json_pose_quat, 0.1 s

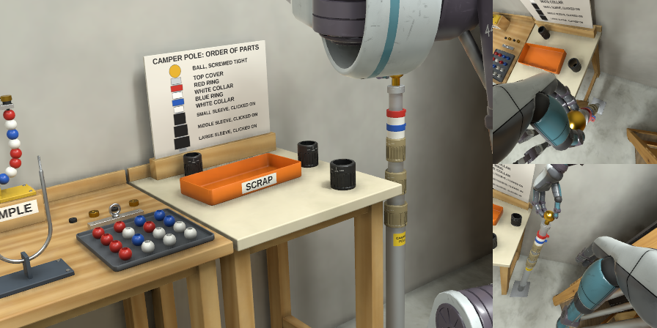R 539 -363 1167, 0 0 -100, 100 0 0, 119, tips 21 -14 152, 30 130 154, 6 130 155. L 803 -173 1111, -10 -50 -86, -19 -84 51, 42, tips 20 -25 153, 30 -87 154, 6 -88 154. Camera -815 522 1367, 95 -15 -29, -18 -98 -7
{"right": {"position": [0.539, -0.363, 1.167], "rotation": [0.000, -0.707, -0.707, 0.000], "gripper": 0.119, "thumb": [0.021, -0.014, 0.152], "index": [0.030, 0.130, 0.154], "middle": [0.006, 0.130, 0.155]}, "left": {"position": [0.803, -0.173, 1.111], "rotation": [0.265, 0.958, -0.104, -0.024], "gripper": 0.042, "thumb": [0.020, -0.025, 0.153], "index": [0.030, -0.087, 0.154], "middle": [0.006, -0.088, 0.154]}}

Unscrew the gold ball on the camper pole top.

{"right": {"position": [0.540, -0.364, 1.166], "rotation": [0.001, -0.707, -0.707, 0.001]}, "left": {"position": [0.803, -0.173, 1.106], "rotation": [0.265, 0.964, -0.014, -0.006], "gripper": 0.027, "thumb": [0.023, -0.051, 0.147], "index": [0.029, -0.074, 0.151], "middle": [0.006, -0.081, 0.152]}}
